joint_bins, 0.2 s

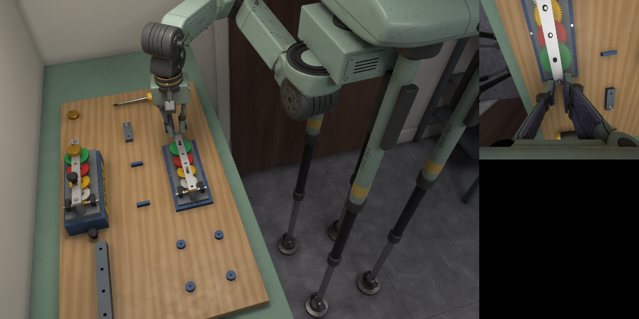R joints 84 102 -68 131 -66 97 -27, 542 -89 94, 0 0 -100, 98 -22 0, 14. Torso joints 619. Base. Camera 634 658 791, -22 -63 -74, -95 33 1

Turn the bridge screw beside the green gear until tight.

128 126 129 128 127 130 117 0 128 128 128 128
